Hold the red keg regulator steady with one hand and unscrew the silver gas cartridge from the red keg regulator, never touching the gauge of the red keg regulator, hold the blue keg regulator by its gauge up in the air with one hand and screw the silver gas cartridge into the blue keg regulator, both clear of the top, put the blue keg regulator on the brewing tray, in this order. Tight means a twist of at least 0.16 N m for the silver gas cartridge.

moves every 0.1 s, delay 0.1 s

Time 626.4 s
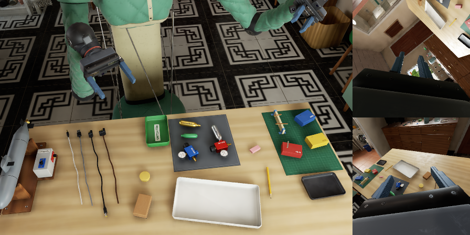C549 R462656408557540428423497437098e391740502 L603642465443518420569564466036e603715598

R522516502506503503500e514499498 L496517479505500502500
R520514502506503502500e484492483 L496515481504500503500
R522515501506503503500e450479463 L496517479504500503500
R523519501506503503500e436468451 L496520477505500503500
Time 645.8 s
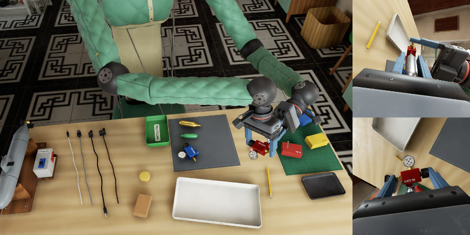C549 R570702387514596474437529572082e444671444 L577697392436530429454412504031e591719549

hold
L499498500500500500469
hold
L499498501
hold
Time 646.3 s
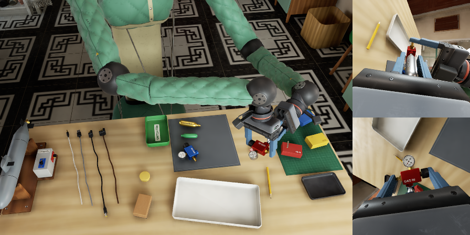C549 R570702387514596474437529572082e444671444 L577697392436530429454411504022e591719549

hold
hold
L499498501507497507500e495501493
L499498501520490522500
L498498501531485534500
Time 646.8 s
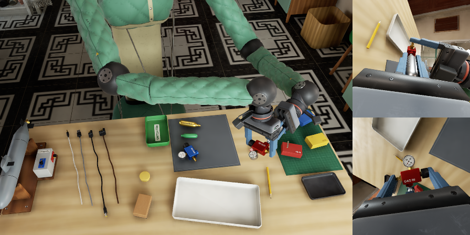C549 R570702387514596474437529572082e444671444 L577697392436531429461408495021e590719549

L499498501535484539500e496500493
R499497501500500500500 L499498501535483539500
L499498501535483539500e494502493
L499497501535483540500
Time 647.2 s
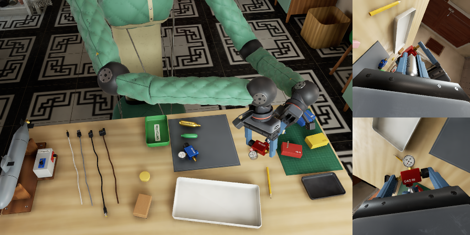C549 R570702387513596474436528572082e444670444 L577697392436531429520418446021e589720549

L498497501535483540500
R499498501501500499500 L499497501535483540500e493502493
L499497501535483539500
L499497501535483539500
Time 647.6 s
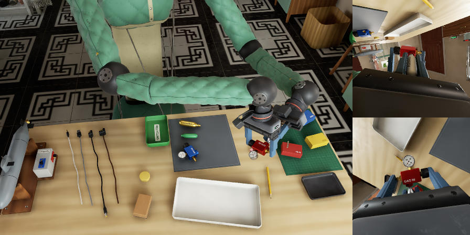C549 R570702387514596474436529571082e444670444 L577697392436531430568480429021e588720548

L499497501535482540500e492503493
L499497500535481541500
L499497500534482539500
L499497500534482539500e492503493
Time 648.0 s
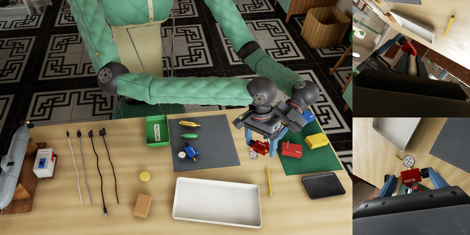C549 R570702387514596474436529571082e444671444 L577697392436531430572555458021e587721547

L500497500535482539500
L499498500535481540500e490504492
L500498500535481539500
L499498500535481539500e490504493
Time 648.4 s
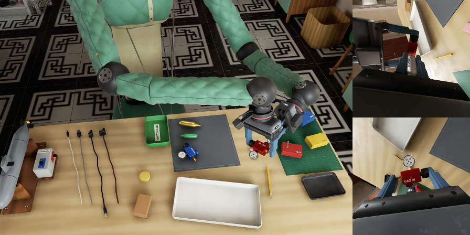C549 R570702387514596474436529571082e444671444 L577697392435531430531594513021e584722546

L500497500535481539500
L500498500535481539500
L500498500535482539500e491503492
L500498501535482538500
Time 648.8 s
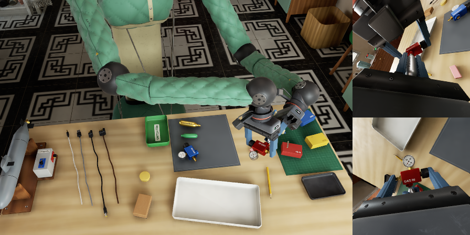C549 R570702387515596475436529571082e444671444 L577697392435530430470574560021e581723545

L500498501536482539500e490504492
L500498501535482538500
L500498502536482539500
L501498502536482539500e490502492
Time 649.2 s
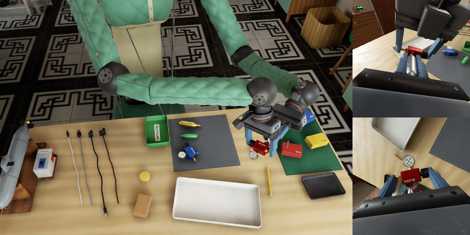C549 R570702387515596475436528571082e444671444 L577697392436530430428507569021e579725544

L501498502536482539500
L500498502529486532500
L500498502516492517500
hold
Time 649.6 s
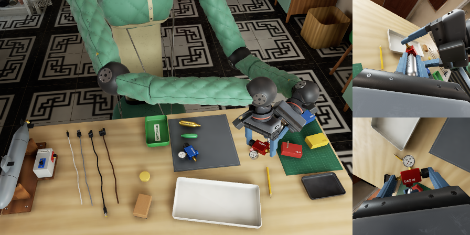C549 R570702387514596475436528572082e444671444 L577697392436530429428444541021e575726543

hold
L499498501500500500500
hold
hold
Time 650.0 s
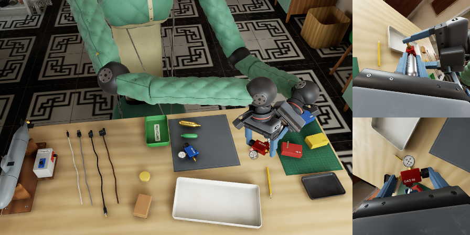C549 R570702387514596475436528572082e444671444 L577697392436530430429441539021e575726543

hold
L499498501500500500500
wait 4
L499498501500500500510
hold
hold
hold
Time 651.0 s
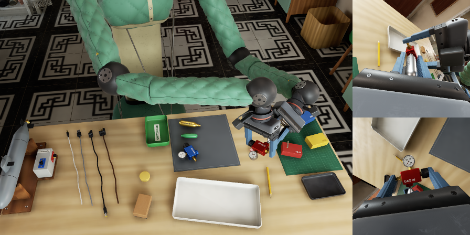C549 R570702387514596475436528572082e444671444 L577697392436530430429441539031e575726543

L499498502492503491500
L500498502480509478500
L500498502471514468500
L500498502467516464500e507495498
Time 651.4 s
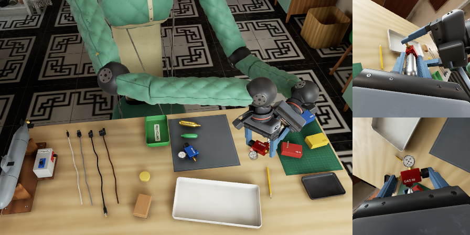C549 R570702387514596475436528572082e444671444 L577697392436530429423465554031e578725544

L499498501465516461500
L499498501464517460500
L499497501465517461500e505495497
L498498501465517461500
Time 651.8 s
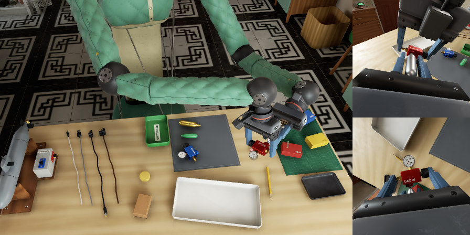C549 R570702387514596475436528572082e444671444 L578697392436531430441540571031e581724546

L498498500465516461500
L499498501464517460500e504496497
L499498501464517461500
L498498500464517461500
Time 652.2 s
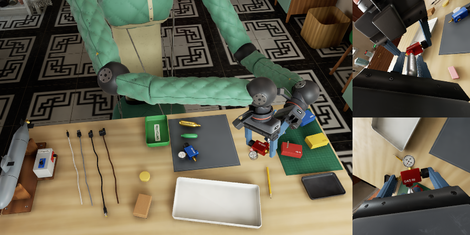C549 R570702387514596475436528572082e444671444 L577697392436531430496590543031e583723547

L499498500464517461500
L499498501464517460500e502497496
L499498501464517460500
L498498501464517461500
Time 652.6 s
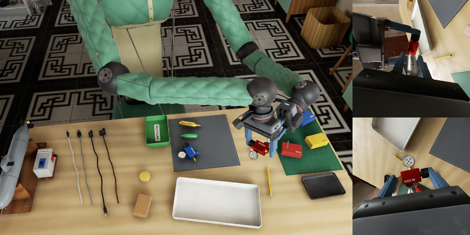C549 R570702387514596475436528572082e444671444 L577697392436531429554583487031e586721548

L499498501465517461500e502497496
L499499501465516461500
L498498500464517460500
L498498500465517461500e501498495
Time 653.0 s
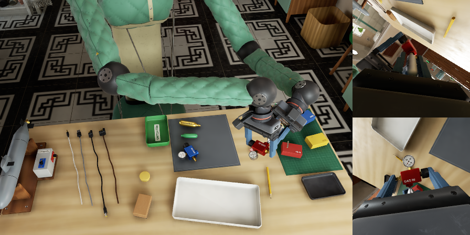C549 R570702387514596475436528572082e444671444 L577697392436531429577524441031e588720549

L499498501464517460500
L499498501464517461500
L499497501464517461500e500497495
L498498500464518460500
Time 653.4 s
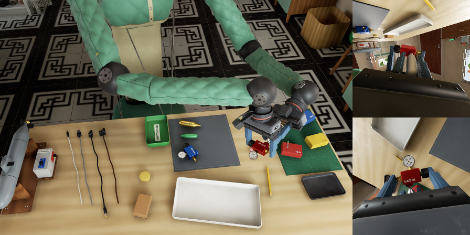C549 R570702387514596475436528572082e444671444 L577697392436530429551448431031e589720549

L498499500465517461500
L499498501465517461500e500499495
L499498501464517460500
L499498501465517461500
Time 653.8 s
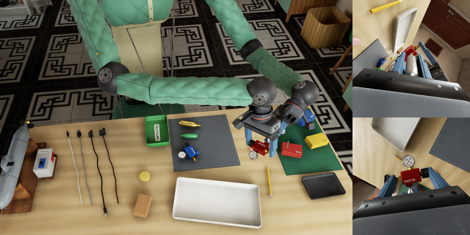C549 R570702387514596475436528572082e444671444 L577697392436531430493406465031e590719549

L499498501468515465500
L499498501481509479500
hold
hold
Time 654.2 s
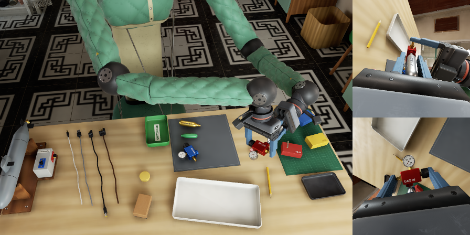C549 R570702387514596475436528572082e444671444 L577697392436531430453412504031e591718550

hold
L499498501500500500469
hold
hold
hold
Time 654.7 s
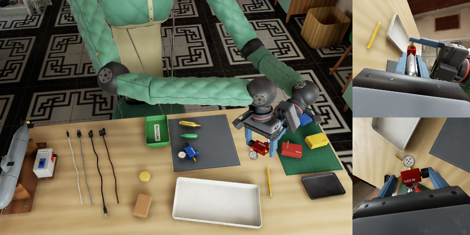C549 R570702387514596475436528572082e444671444 L577697392436531430453412504021e591718550

L498498500504498505500e494502492
L498498500517491519500
L499498501530485533500
L499497501535483538500e495501493
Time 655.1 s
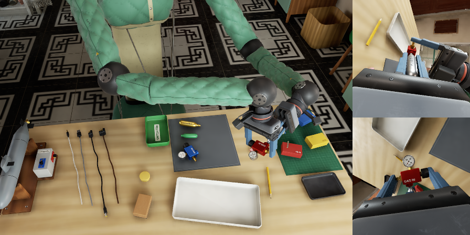C549 R570702387514596475436528572082e444671444 L577697392436531429471406485021e590719550

L499498501535483539500
L498498500535483540500
L499498500534483539500e494501493
L499497501535482540500
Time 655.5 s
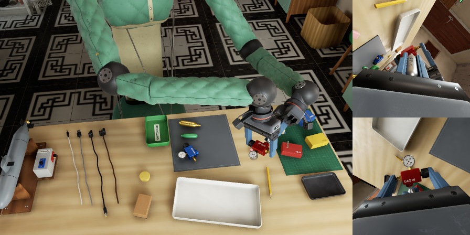C549 R570702387514596474436528572082e444670444 L577697392436531430532427439021e589719549

L499497501535483539500e493502493
L499498501535483539500
L498498500536482540500
L499498500535482539500e493503493
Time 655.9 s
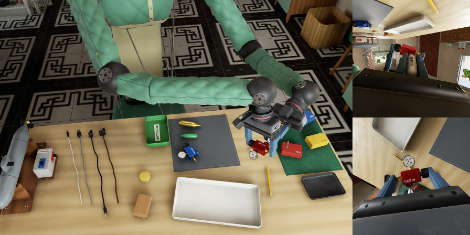C549 R570702387514596474436528571082e444670444 L577697392436531430572495431021e588720548

L499497500535482540500
L499497500535482539500
L499497500536481540500e492503493
L499498501535482539500
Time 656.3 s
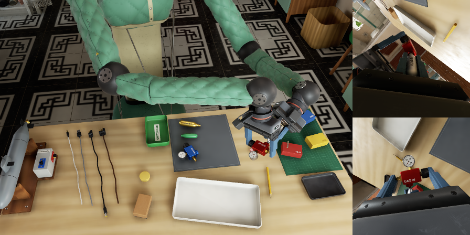C549 R570702387514596474436529571082e444671444 L577697392435531430567567468021e586721547

L499498500535482539500
L499498500535482539500e492503493
L499498500536481539500
L499498500535481539500
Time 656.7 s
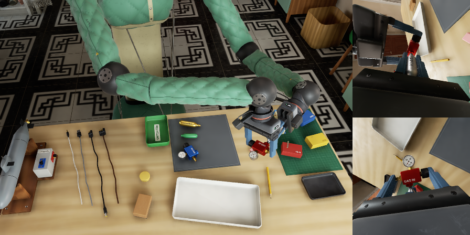C549 R570702387514596474436529571082e444671444 L577697392435531430519595524021e584722547

L499498500535482539500e490503492
L499498500536482539500
L499498500536482539500
L499498501536482539500e491503492
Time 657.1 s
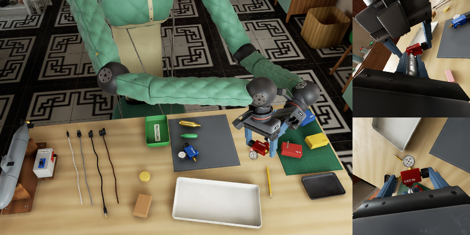C549 R570702387514596475436529571082e444671444 L577697392435531430459563566021e582723546

L500498502536482539500
L500497501536482539500e490503492
L500497501535482538500
L500498502535482539500
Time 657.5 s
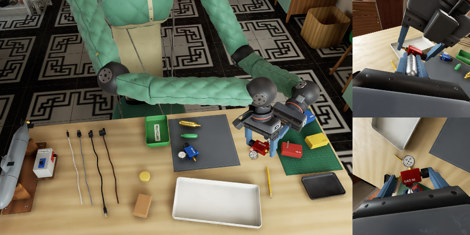C549 R570702387514596475436528572082e444671444 L577697392436531430425490565021e578725544

L500498502531485534500e491502492
L500497502518491520500
L500497502506497507500
hold
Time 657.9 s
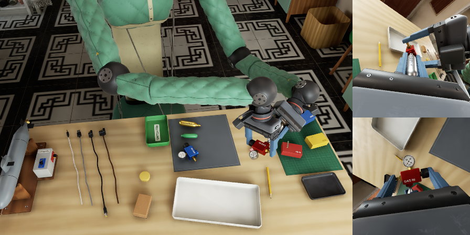C549 R570702387514596475436528572082e444671444 L577697392436531429429442539021e576726543

hold
L500498502500500499510
hold
hold
hold
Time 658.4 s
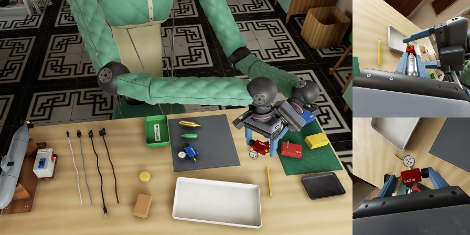C549 R570702387514596475436528572082e444671444 L577697393436531429429441539031e576726544

L499498501495502495500
L499498500482508480500
L499498500470514467500
L498498501465517462500e506495497
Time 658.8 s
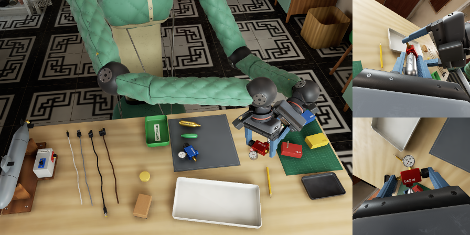C549 R570702387514596475436528572082e444671444 L578697393437531429423464553031e578725545

L498498501464517461500
L499498501464517460500
L499498501464517459500e506495497
L498498500465517460500
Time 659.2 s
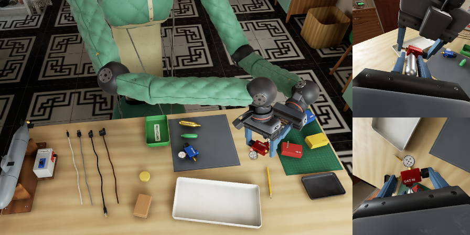C549 R570702387514596475436528572082e444671444 L578697393436531429441540570031e581724546

L498498500465517461500
L499498501464517460500e504496497
L499498501464517461500
L498498501464517461500
